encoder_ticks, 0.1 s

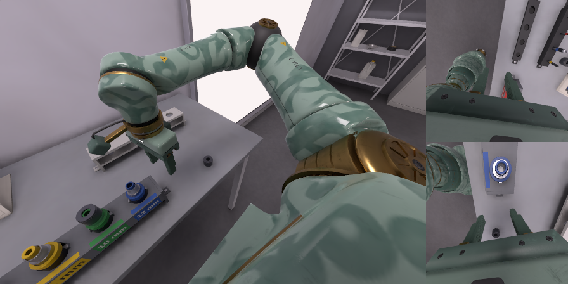R joints 118 37 -98 123 -108 102 -49, 397 -123 1003, 0 1 -100, 98 20 1, 55. L joints 151 95 -114 133 -133 146 -110, 308 399 1052, 0 0 -100, 100 -6 0, 35. Torso joints 274. Base. Head -46 46. Camera 149 -58 1310, 49 -50 -72, -72 -70 0
3392,2472,931,3447,817,3203,1490,55,3765,3127,753,3557,540,3712,794,35,274,0,0,2048,1526,2569

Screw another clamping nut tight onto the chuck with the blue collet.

3397,2587,884,3498,795,3186,1339,55,3765,3127,753,3558,539,3713,794,35,274,0,0,2048,1527,2569
